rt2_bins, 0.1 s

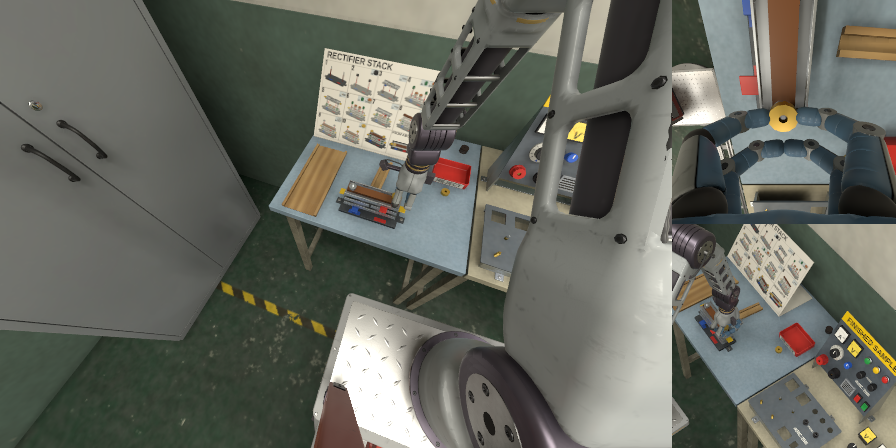R 634 146 917, 0 0 -100, 100 -3 0, 23, tips 18 -20 131, 18 19 131, -18 6 127, -18 -7 127. Camera 187 210 1502, 46 15 -88, 31 -95 0

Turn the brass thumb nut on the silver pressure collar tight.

0 125 129 128 128 128 84 239 128 128 128 128 128 128 128 128 128 128 128 128
